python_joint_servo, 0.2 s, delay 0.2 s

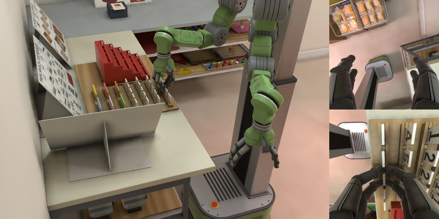R joints -17 -32 51 90 125 141 142, 367 -109 919, 0 0 -100, 100 1 0, 0, tips 19 -5 146, 18 5 145, -18 8 147, -18 -8 147. L joints 62 -35 79 65 127 139 -134, 244 507 971, 0 0 -100, 95 -32 0, 126, tips 18 74 147, 18 -74 147, -18 -74 147, -18 74 147. Torso joints 807. Base. Camera 840 1282 1872, -26 -76 -60, -95 32 2
right.servo_j([-0.300, -0.561, 0.893, 1.575, 2.187, 2.456, 2.481])
right.gripper.move(0.000)
right.move_thumb(0.019, -0.005, 0.146)
right.move_index(0.018, 0.005, 0.145)
right.move_middle(-0.018, 0.008, 0.147)
right.move_ring(-0.018, -0.008, 0.147)
left.servo_j([1.086, -0.603, 1.372, 1.127, 2.213, 2.427, -2.342])
left.gripper.move(0.126)
left.move_thumb(0.018, 0.074, 0.147)
left.move_index(0.018, -0.074, 0.147)
left.move_middle(-0.018, -0.074, 0.147)
left.move_ring(-0.018, 0.074, 0.147)
torso.move(0.807)
base.move(0.000, 0.000, 0.000)

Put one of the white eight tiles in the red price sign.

right.servo_j([-0.299, -0.628, 1.062, 1.546, 2.062, 2.616, 2.353])
right.move_thumb(0.018, -0.001, 0.143)
right.move_index(0.018, -0.002, 0.142)
right.move_middle(-0.018, -0.003, 0.141)
right.move_ring(-0.018, 0.003, 0.142)
